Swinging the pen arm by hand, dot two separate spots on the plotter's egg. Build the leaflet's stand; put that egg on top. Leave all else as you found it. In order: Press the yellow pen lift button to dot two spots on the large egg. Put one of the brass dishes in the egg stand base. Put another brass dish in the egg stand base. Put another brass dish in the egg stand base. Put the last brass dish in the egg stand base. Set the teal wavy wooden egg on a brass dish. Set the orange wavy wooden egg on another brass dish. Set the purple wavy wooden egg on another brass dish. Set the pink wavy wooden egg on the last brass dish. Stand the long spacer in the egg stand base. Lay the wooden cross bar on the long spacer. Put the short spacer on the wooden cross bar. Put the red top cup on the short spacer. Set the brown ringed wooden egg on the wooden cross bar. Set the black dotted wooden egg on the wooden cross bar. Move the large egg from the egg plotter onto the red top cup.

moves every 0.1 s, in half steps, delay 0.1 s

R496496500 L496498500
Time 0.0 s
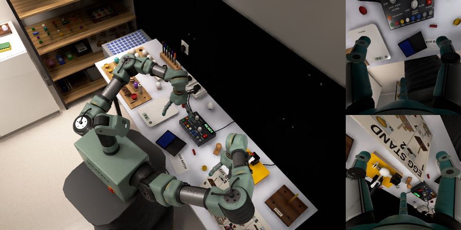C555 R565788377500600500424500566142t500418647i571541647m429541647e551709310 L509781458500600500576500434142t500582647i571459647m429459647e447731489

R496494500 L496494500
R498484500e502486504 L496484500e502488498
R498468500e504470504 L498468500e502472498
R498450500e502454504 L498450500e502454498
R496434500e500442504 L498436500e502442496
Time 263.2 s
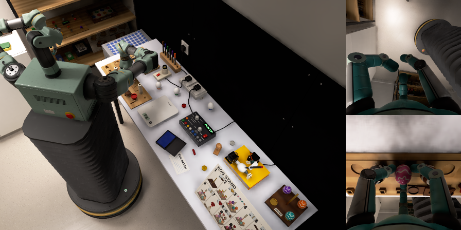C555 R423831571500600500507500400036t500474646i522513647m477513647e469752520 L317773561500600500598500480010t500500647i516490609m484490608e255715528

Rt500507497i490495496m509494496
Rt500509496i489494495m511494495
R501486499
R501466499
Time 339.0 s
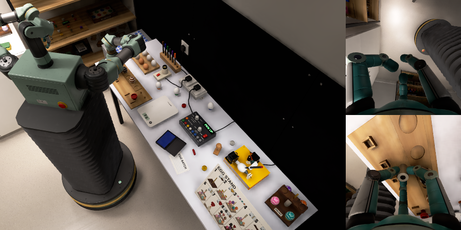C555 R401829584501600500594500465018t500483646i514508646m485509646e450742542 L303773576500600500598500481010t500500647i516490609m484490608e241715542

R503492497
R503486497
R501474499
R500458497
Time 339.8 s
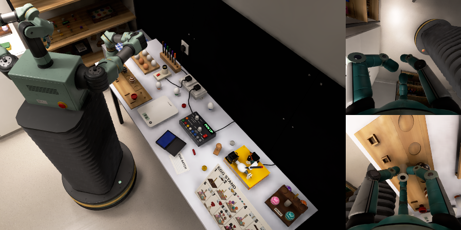C555 R402821582501600500594500465018t500483646i514508646m485509646e454736541 L303773576501600500598500481010t500500647i516490609m484490608e241715542

R641438429
R657440435
R666442441
R668442447
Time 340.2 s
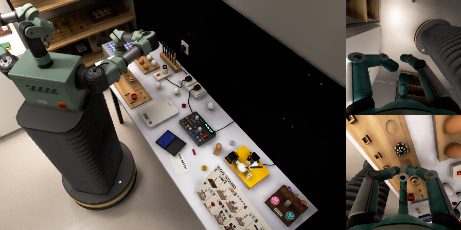C555 R421812573500600501594500465018t500483646i514508646m485509646e472728530 L303773576500600500598500481010t500500647i516490609m484490608e241715542

R662446450
R651450452
R627458455
R598466462
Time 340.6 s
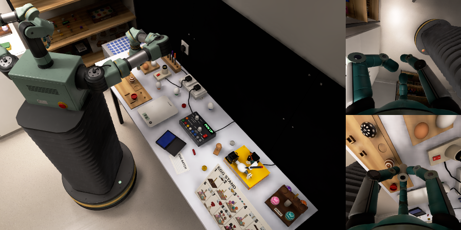C555 R447803566500600501594500465018t500483646i514508646m485509646e488722512 L303773576500600500598500481010t500500647i516490609m484490608e241715542

R565474473
hold
hold
R504496496
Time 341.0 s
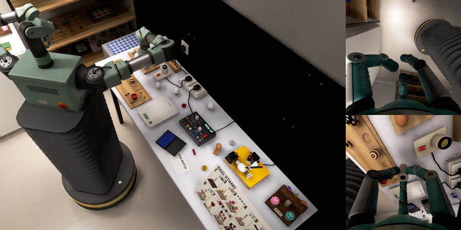C555 R459799561500600501594500465018t500483646i514508646m485509646e494719503 L303773576500600500598500481010t500500647i516490609m484490608e241715542

hold
hold
hold
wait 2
R497498500
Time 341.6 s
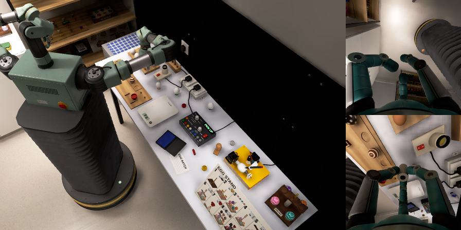C555 R460799561500600500594500465018t500483646i514508646m485509646e494719502 L303773576500600500598500481010t500500647i516490609m484490608e241715542

hold
hold
hold
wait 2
B498498500
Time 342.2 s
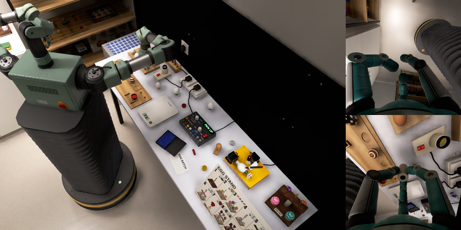C555 R460799561500600500594500465018t500483646i514508646m485509646e494719502 L303773576500600500598500481010t500500647i516490609m483490608e241715542

B495495500
Ri491496496m510493495 B491491500
B487487500
B482483500
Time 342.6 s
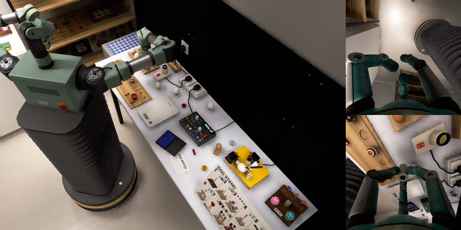C555 R461799558501600500594499465018t500483646i514508646m485508646e495719500 L305773573501600500598499481010t500500647i516490609m484490608e243715540

B478479500
B475476500
B472472500
B469469500
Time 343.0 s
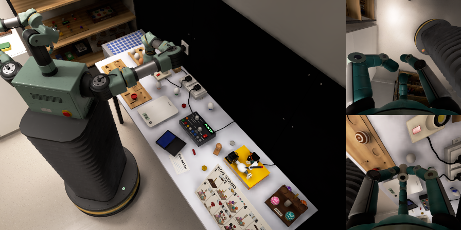C555 R469799547501600500594500465018t500483646i514508646m485508646e502719490 L312773562500600500598500481010t500500647i516490609m484490608e249715529

B465466500
B462463500
Rt500508496m511494494 B459460500
B457458500
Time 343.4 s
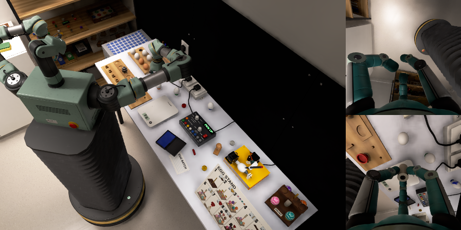C555 R480799530501600500594500465018t500483646i514508646m485508646e513719474 L324773545500600500598499481010t500500647i516490609m484490608e260715513

B454456499
B452453499
B450451500
B449450500
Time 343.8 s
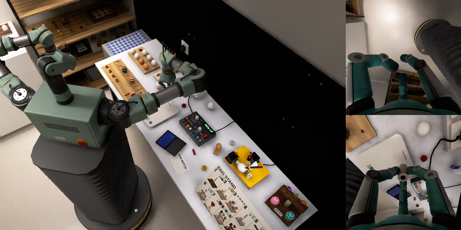C555 R496799507501600500594500465018t500483646i514508646m485509646e528719451 L339773522500600500598500481010t500500647i516490609m484490608e275715491

B448449500
B446447500
B445446500
B445446500
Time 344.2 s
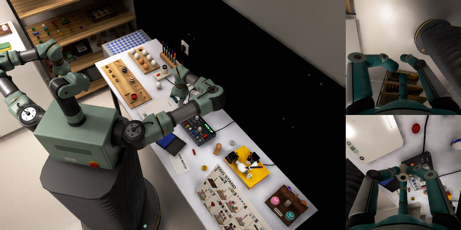C555 R513799481500600500594500465018t500483646i514508646m485509646e545719426 L357773496500600500598500481010t500500647i516490609m484490608e292715466

B445446500
B445446500
B445446500
B446447500
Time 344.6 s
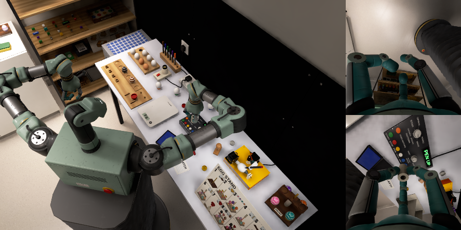C555 R532799454500600500594500465018t500483646i514508646m485509646e563719399 L375773469500600500598500481010t500500647i516490609m484490608e311715439

B447448500
B448449499
B449450500
B451452500
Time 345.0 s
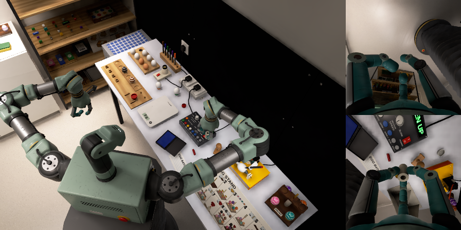C555 R549799428500600500594500465018t500483646i514508646m485509646e581719373 L393773444500600500598500481010t500500647i516490609m484490608e328715413

B453455500
B455457499
B458459500
B461461500
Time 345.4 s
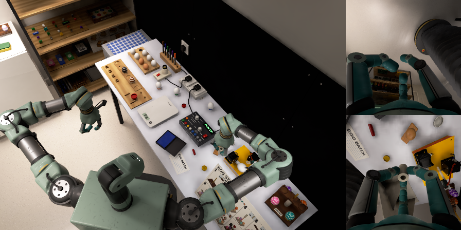C555 R564799406500600500594500465018t500483646i514508646m485509646e596719350 L408773421500600500598500481010t500500647i516490609m484490608e344715390

B464464500
B467468500
B470471500
R496496498500500500500 B473474500
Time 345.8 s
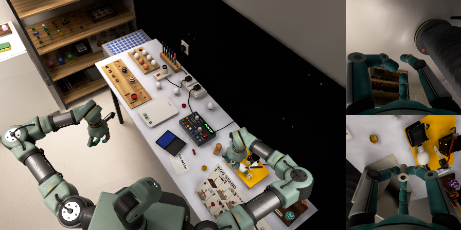C555 R576799388500600500594500465018t500483646i514508646m485509646e608719332 L420773404500600500598500481010t500500647i516490609m484490608e356715372

B477478500
B481482500
B485485500
B489488500
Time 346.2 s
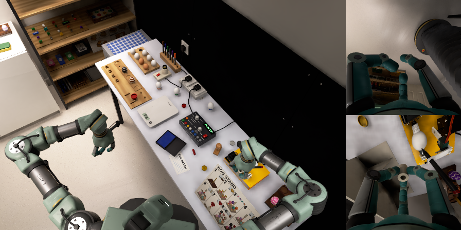C555 R583799377500600500594500465018t500483646i514508646m485509646e616719320 L427773393500600500598500481010t500500647i516490609m484490608e364715360

B493493500
B497497500
hold
hold
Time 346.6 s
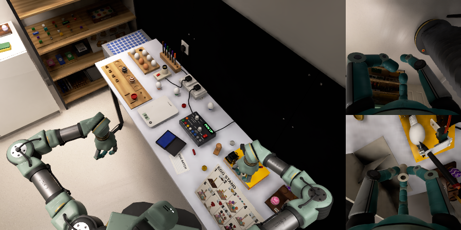C555 R585799375500600500594500465018t500483646i514508646m485509646e619719316 L429773390500600500598500481010t500500647i516490609m484490608e366715357

hold
hold
hold
hold
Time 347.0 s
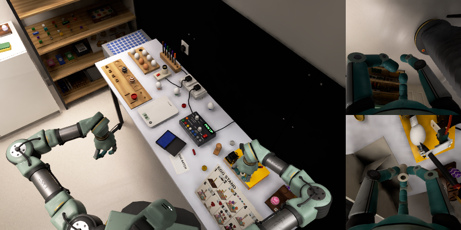C555 R585799375500600500594500465018t500483646i514508646m485509646e619719316 L428773390500600500598500481010t500500647i516490609m484490608e366715356

hold
hold
R509486489
R522472477
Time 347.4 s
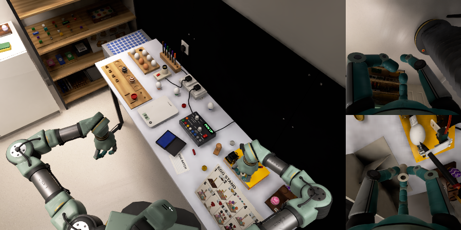C555 R585799375500600500594500465018t500483646i514508646m485509646e619719316 L428773390500600500598500481010t500500647i516490609m484490608e366715356

R547454460
R570440447
R599436436
R623442433
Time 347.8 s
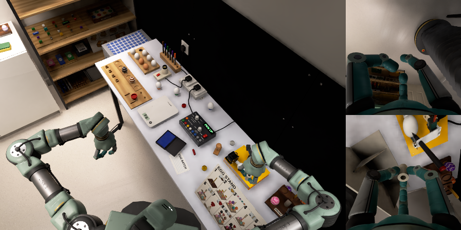C555 R592793369500600501594500465018t500483646i514508646m485509646e622717309 L428773390500600500598500481010t500500647i516490609m484490608e366715356

R644460436
R657478440
R664488445
R664492448499500499500
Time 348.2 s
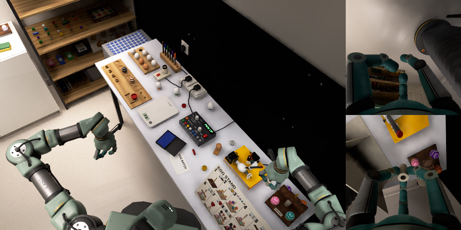C555 R614787360500600501594500465018t500483646i514508646m485509646e627717293 L429773390500600500598500481010t500500647i516490609m484490608e366715356

R651486446
R633482449
R598490456
R567500469
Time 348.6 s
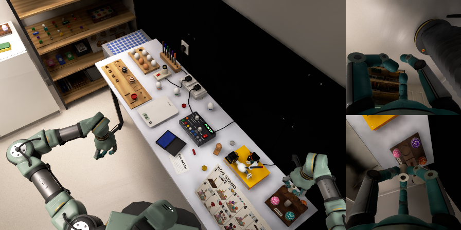C555 R637785353500600500594500465018t500483646i514508646m485509646e629719283 L429773390500600500598500481010t500500647i516490609m483490608e366715357

R535506482
R516504491
hold
hold
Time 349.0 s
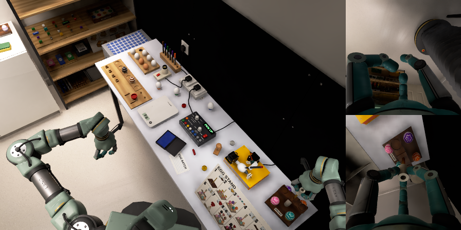C555 R644786350500600500594500465018t500483646i514508646m485509646e629720281 L429773390500600500598500481010t500500647i516490609m484490608e366715357

hold
Rt499507497m512494494
hold
hold
R496496498
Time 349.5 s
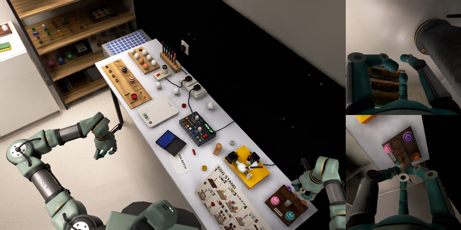C555 R644786350500600500594500465018t500483646i514508646m485509646e629720281 L429773390500600500598500481010t500500647i516490609m484490608e366715357

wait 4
R499500499
R497506500500500497500
R497510500
R497512500
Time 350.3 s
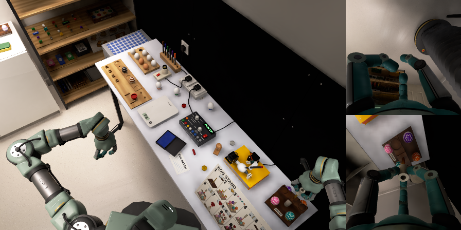C555 R644787350501600500594500465018t500483646i514508646m485509646e629720281 L429773390500600500598500481010t500500647i516490609m484490608e366715357

R499512499
R497512497
R497510497
R497510497
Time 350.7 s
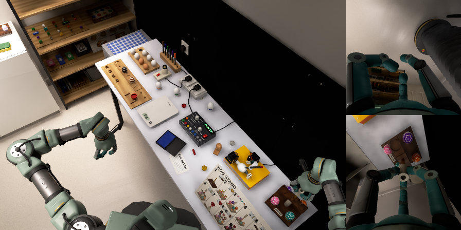C555 R644789350502600500594499465018t500483646i514508646m485509646e629720281 L429773390500600500598500481010t500500647i516490609m484490608e366715357

R499506499
hold
hold
hold
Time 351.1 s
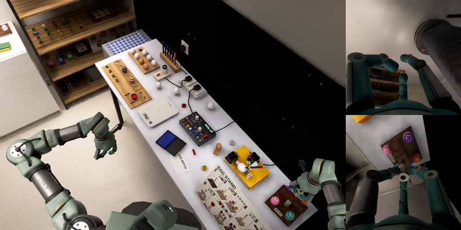C555 R644791350502600500594499465018t500483646i514508646m485509646e629721281 L429773390500600500598500481010t500500647i516490609m484490608e366715357

R497514497
R497534497
R497550497e498504515
R499558499
